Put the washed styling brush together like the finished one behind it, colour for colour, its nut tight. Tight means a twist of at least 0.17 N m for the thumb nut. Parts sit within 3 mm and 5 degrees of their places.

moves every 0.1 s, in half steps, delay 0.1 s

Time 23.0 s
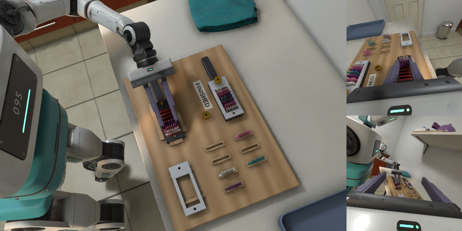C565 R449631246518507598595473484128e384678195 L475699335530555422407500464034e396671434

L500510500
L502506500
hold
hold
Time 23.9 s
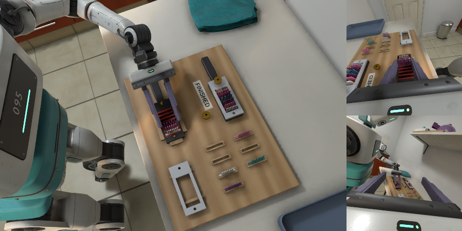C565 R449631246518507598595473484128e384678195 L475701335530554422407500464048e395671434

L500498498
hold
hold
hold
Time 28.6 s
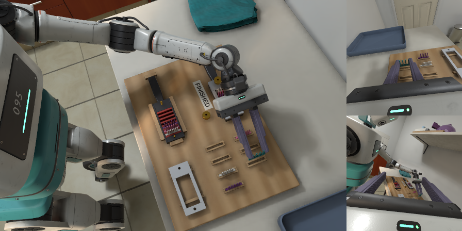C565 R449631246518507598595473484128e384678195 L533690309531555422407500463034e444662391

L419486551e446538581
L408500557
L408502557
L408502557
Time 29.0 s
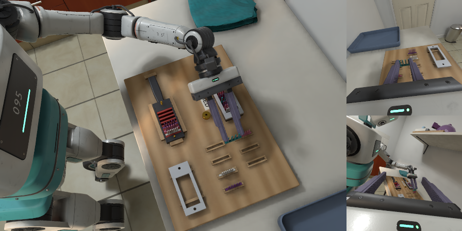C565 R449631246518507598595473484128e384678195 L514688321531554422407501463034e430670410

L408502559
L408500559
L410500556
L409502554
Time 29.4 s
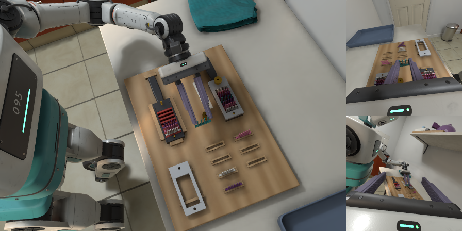C565 R449631246518507598595473484128e384678195 L492688335531555422407500463034e413670426

L410508548
L417520525
L429534501498502500500
L456540489
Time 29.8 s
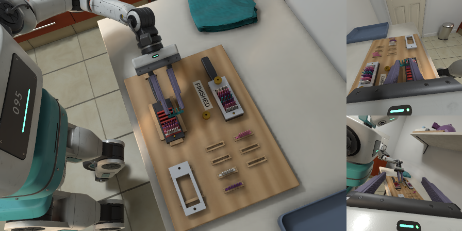C565 R449631246518507598595473484128e384678195 L476692340531554422407500464034e396667436

L480536487
L495522491
hold
hold
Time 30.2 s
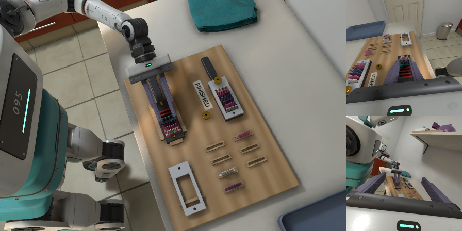C565 R449631246518507598595473484128e384678195 L473697338530554421407500464034e394669436

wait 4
L500504502
L500508502
L500510500
L500510500
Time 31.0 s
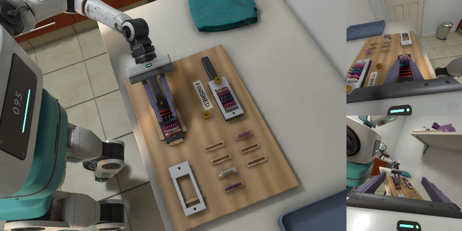C565 R449631246518507598595473484128e384678195 L474698338530554421407500464034e393669436

L500510500
L500512500
L500506500
L500502500
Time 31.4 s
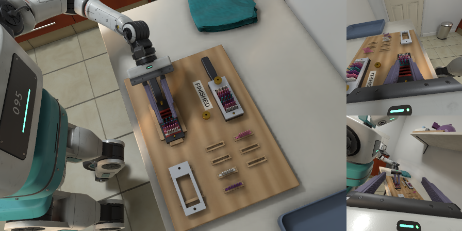C565 R449631246518507598595473484128e384678195 L474700338530554421407500464034e393670435

hold
hold
L500502500502500500514
hold
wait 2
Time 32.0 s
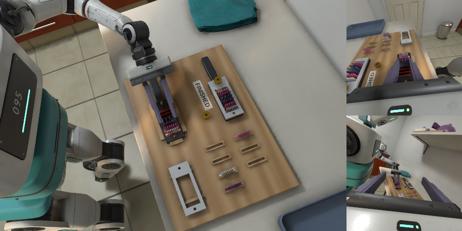C565 R449631246518507598595473484128e384678195 L474700338530554421407500464034e393670435

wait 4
L500500500
hold
hold
L498478502
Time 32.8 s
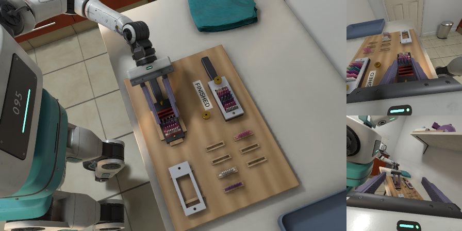C565 R449631246518507598595473484128e384678195 L474700338530554422407500464048e393670435

L500452502
L509428495
L523424480
L545452453
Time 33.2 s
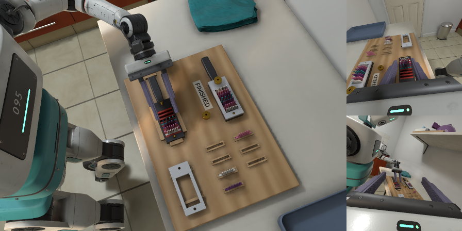C565 R449631246518507598595473484128e384678195 L475689337530554422407500464048e399667436

L566488429
L574504418
L574506418
L574506418
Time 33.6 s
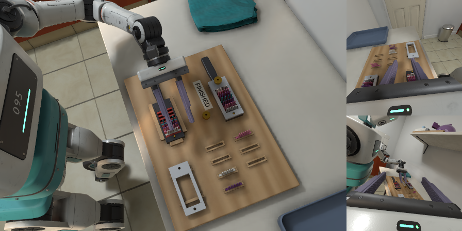C565 R449631246518507598595473484128e384678195 L489685322530554421406500465048e418672420

L574508418
L576508417500498500500
L577508419
L573518422
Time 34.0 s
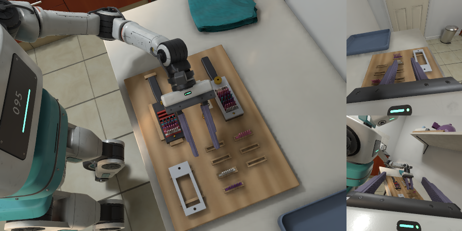C565 R449631246518507598595473484128e384678195 L505687304529555421406499465048e433672402

L566530429
L551534448
L534530469
L516520487
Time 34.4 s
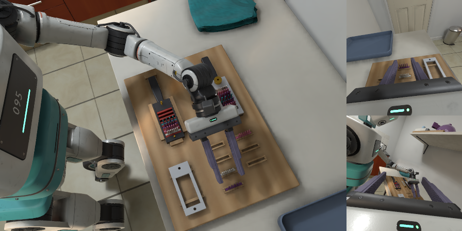C565 R449631246518507598595473484128e384678195 L518693290529555422406499465048e440670387

hold
L500502500
hold
hold
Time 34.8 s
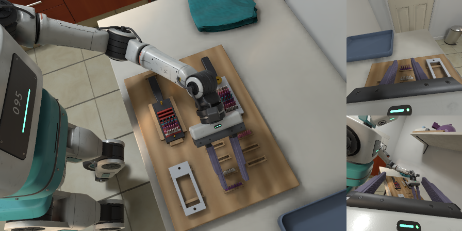C565 R449631246518507598595473484128e384678195 L519694289530554422407500464048e440670387

L500518502
L500536502
L500540500
L500532500
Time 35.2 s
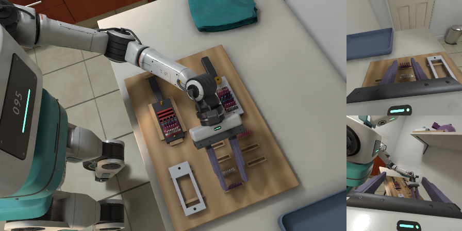C565 R449631246518507598595473484128e384678195 L519700289530554422407500464048e439672386

L500518500
hold
hold
L498500500500500500482
hold
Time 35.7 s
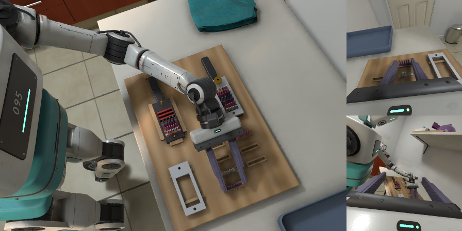C565 R449631246518507598595473484128e384678195 L519702289530554422407500464048e438673386

hold
hold
hold
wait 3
L500478500
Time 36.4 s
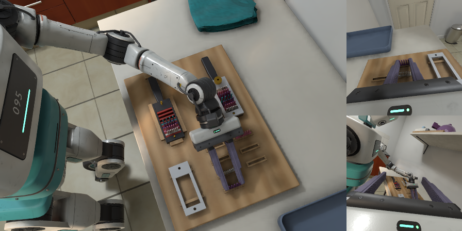C565 R449631246518507598595473484128e384678195 L519702289530554422407500464034e438673386

L498454502
L492430513
L480424529e502484536
L460450557e479502560
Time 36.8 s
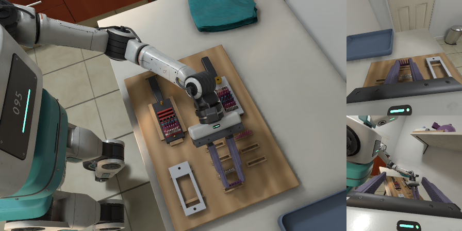C565 R449631246518507598595473484128e384678195 L517691291531554422407500464034e439669391

L444484581e456516580
L435500591
L433502591
L435502591
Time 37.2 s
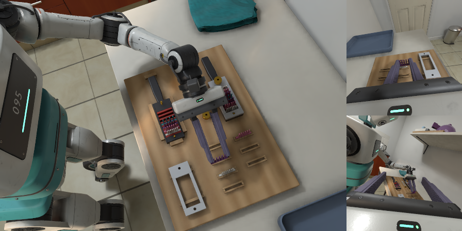C565 R449631246518507598595473484128e384678195 L505687309531554422407500463034e428673410

L435502591
L435502591
L435502591
L435504589
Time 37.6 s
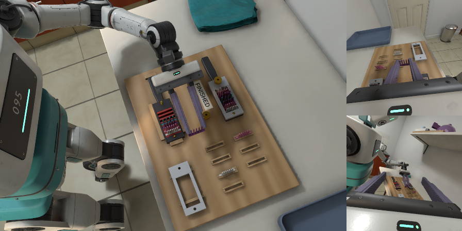C565 R449631246518507598595473484128e384678195 L491687329531554422407500463034e411671427

L434508581
L433524551
L438542518
L459548496498502500500
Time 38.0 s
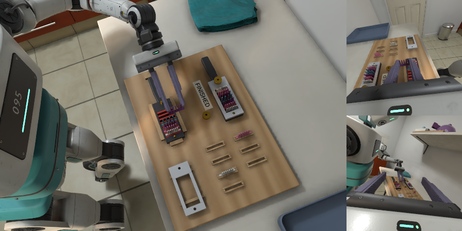C565 R449631246518507598595473484128e384678195 L477690342530554422407500464034e394666438

L480542489
L493526493
hold
hold
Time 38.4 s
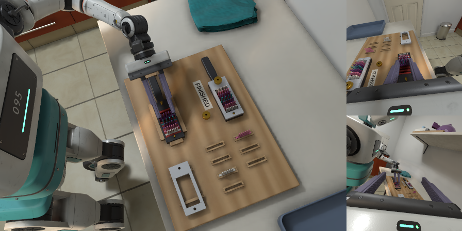C565 R449631246518507598595473484128e384678195 L472698341530554421406500465034e391667437

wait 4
L502502500
L502506498502500500500
L502510498
L500510498
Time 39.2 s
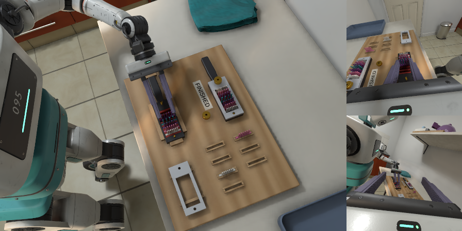C565 R449631246518507598595473484128e384678195 L473698341530555422406500465034e392668437

L500512500
L500514500
L500514500
hold
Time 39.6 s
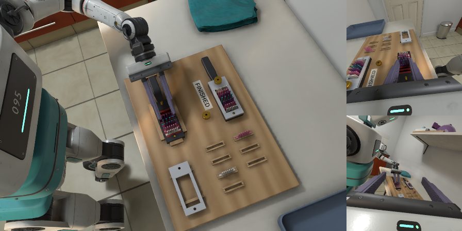C565 R449631246518507598595473484128e384678195 L473701341530554422406500465034e391668437

hold
hold
hold
hold
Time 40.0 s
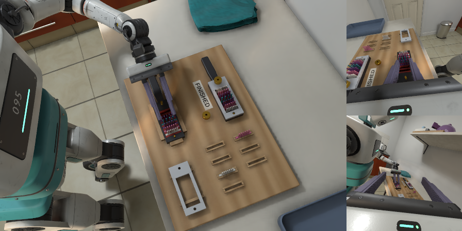C565 R449631246518507598595473484128e384678195 L473701341530554422406500465034e391668437

L500502500500500500514
hold
hold
hold
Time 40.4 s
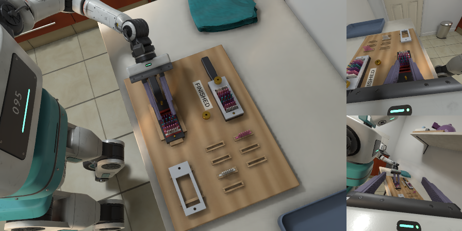C565 R449631246518507598595473484128e384678195 L473701341530554421406500465034e391668437

hold
hold
hold
hold
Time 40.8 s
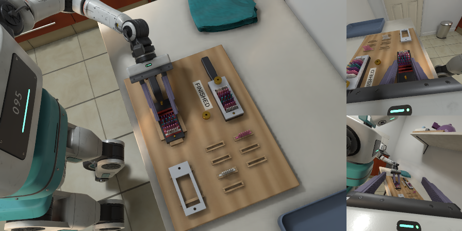C565 R449631246518507598595473484128e384678195 L473701341530554422406500465048e391668436

hold
hold
hold
hold
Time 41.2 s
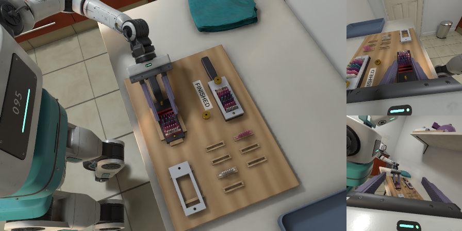C565 R449631246518507598595473484128e384678195 L473701341530554422406500465048e391668436

hold
hold
hold
L498480502
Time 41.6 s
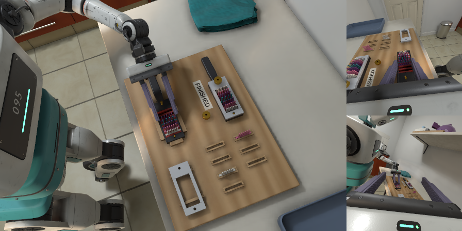C565 R449631246518507598595473484128e384678195 L473701341530554422406500465048e391668436

L501458504
L505434503
L514424502
L549446492
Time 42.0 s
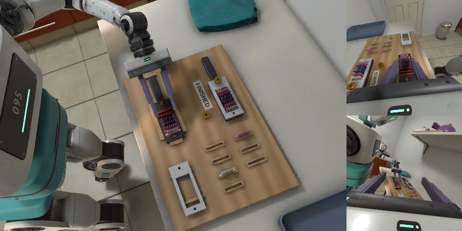C565 R449631246518507598595473484128e384678195 L473690341530554422407500464048e394664438

L582480477
L595500471
L597506473
L597508473
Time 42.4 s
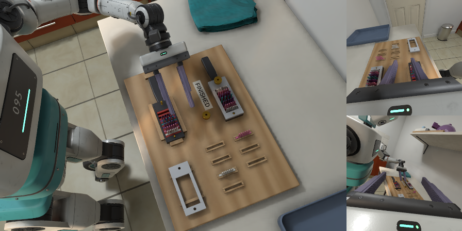C565 R449631246518507598595473484128e384678195 L491686337529554421406499465048e412669427

L597508473
L597508473
L597512473
L593522476
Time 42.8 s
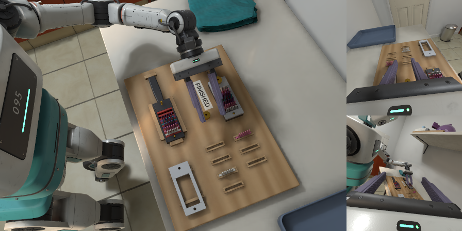C565 R449631246518507598595473484128e384678195 L512687331529554421406499465048e428668413

L584532479
L561532487
L537528492502496498500
L518518499
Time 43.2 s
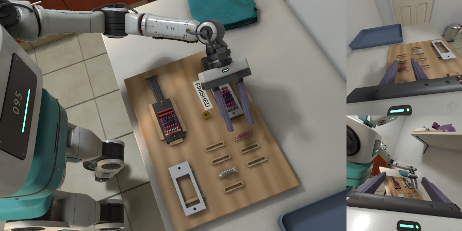C565 R449631246518507598595473484128e384678195 L527693327529554421406499465048e437666402

L506508501
hold
hold
hold
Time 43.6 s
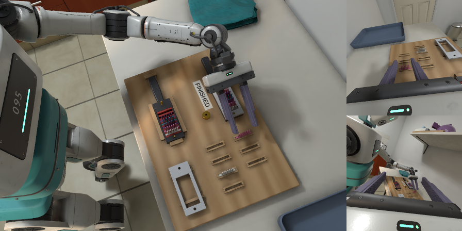C565 R449631246518507598595473484128e384678195 L529695326530555422407500464048e437666402

L500518502
L502536502
L502540502
L500532502
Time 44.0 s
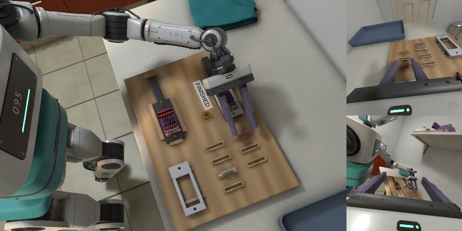C565 R449631246518507598595473484128e384678195 L529701327530555422407500464048e437668401

L500518500
hold
hold
L500498500500500500482
hold
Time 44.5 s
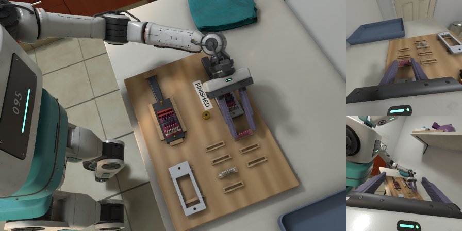C565 R449631246518507598595473484128e384678195 L529703327530554422407500464048e436669400

hold
hold
hold
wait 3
L500480500
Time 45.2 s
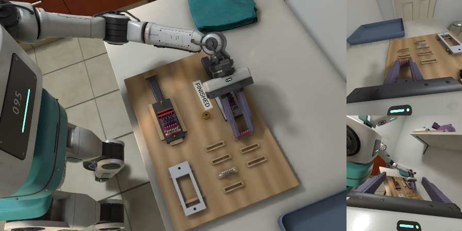C565 R449631246518507598595473484128e384678195 L529703327530554422407500464034e436668400

L496458503
L481438509
L462432516e482498539
L436454528e458510557
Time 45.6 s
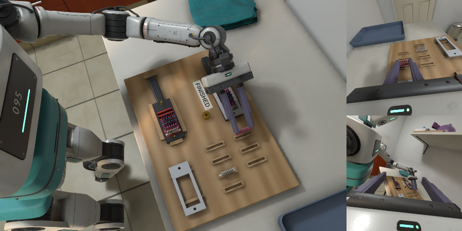C565 R449631246518507598595473484128e384678195 L526692328531555422407501464034e434667406

L411486538e436518571
L401500541e422518573
L399502542e420512569
L399502542
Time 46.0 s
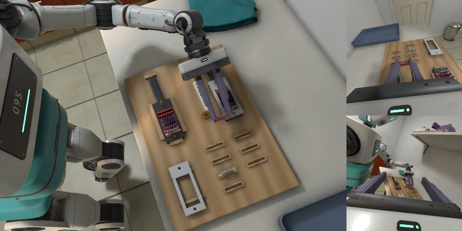C565 R449631246518507598595473484128e384678195 L507688336531555422407501463034e418670422

L399502542
L399502542
L402506535
L411520514
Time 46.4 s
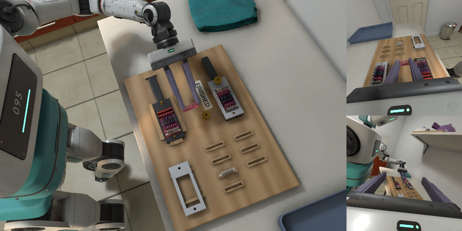C565 R449631246518507598595473484128e384678195 L485689345531555422407501463034e398666436

L424536493
L453540485
L479536485
L495522491500502502500
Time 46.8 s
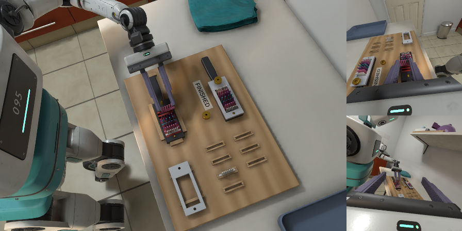C565 R449631246518507598595473484128e384678195 L472696344531554422407501464034e389666439

hold
hold
hold
L500502500
hold
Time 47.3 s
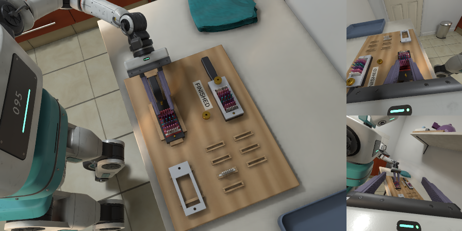C565 R449631246518507598595473484128e384678195 L472697344530555422406500465034e390666438

hold
hold
L500502500500500498500
L500506500
L500508500
